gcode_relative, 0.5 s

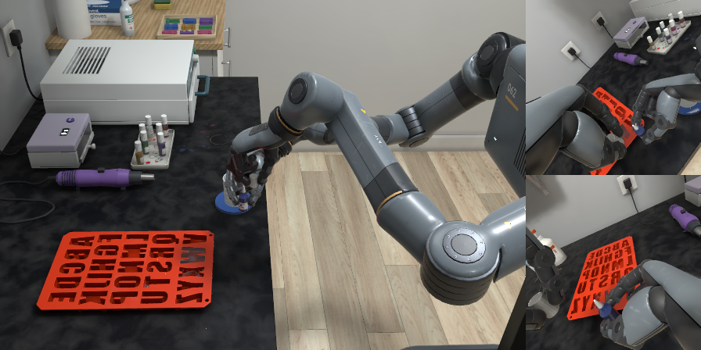R 635 -45 116, 8 86 -50, 96 -20 -19, 5, tips 17 32 123, 25 61 124, 6 45 64, -14 43 56. L 616 -8 198, 0 0 -100, -95 30 0, 7, tips 17 -34 124, 24 -57 124, 6 -59 124, -14 -43 56. Camera 642 875 808, -4 -82 -57, -100 4 2

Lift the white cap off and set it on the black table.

T1 G91 G1 X47.3 Y-79.7 Z14.2 A0.0 B0.0 C0.0 S0.0
T2 G91 G1 X0.3 Y-0.6 Z0.1 A0.0 B0.0 C0.0 S0.0
